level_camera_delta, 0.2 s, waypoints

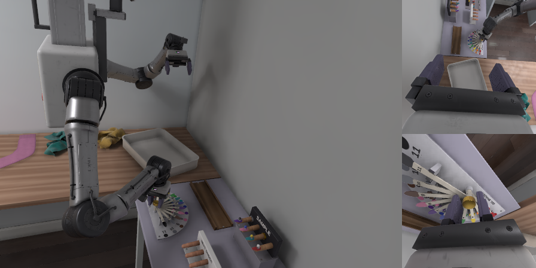R -78 756 844, 0 100 0, -97 0 23, 31. L -61 308 1252, 26 60 -76, -95 4 -30, 94. Base. Camera 1614, 6 45 89, 99 -14 0

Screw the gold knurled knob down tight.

R501500500500462500500 L500500500 B500500500
